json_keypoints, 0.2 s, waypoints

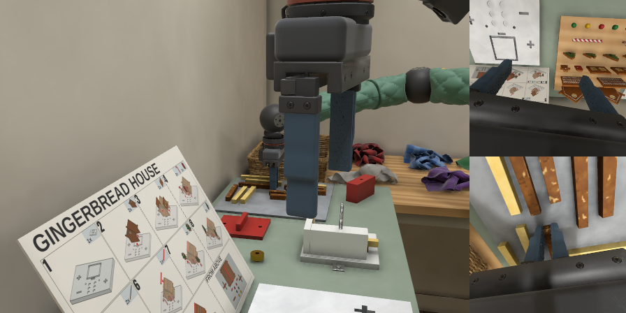R 891 -243 23, 0 0 -100, -16 99 0, 12. L 519 631 347, 0 0 -100, 0 100 0, 110. Base. Camera 436 968 453, 42 -87 -25, -90 -43 -2
{"right": {"points": [890.9, -243.2, 142.9, 893.6, -259.2, 22.9, 888.4, -227.5, 22.8]}, "left": {"points": [519.5, 631.5, 466.9, 519.0, 696.1, 346.7, 519.3, 566.1, 347.2]}, "base": [0.0, 0.0, 0.000]}

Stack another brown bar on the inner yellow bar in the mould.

{"right": {"points": [873.9, -228.8, 171.4, 875.6, -244.0, 51.4, 870.7, -213.8, 51.4]}, "left": {"points": [519.1, 630.6, 467.3, 518.8, 695.4, 347.1, 518.9, 565.4, 347.4]}, "base": [0.3, 0.5, 0.001]}
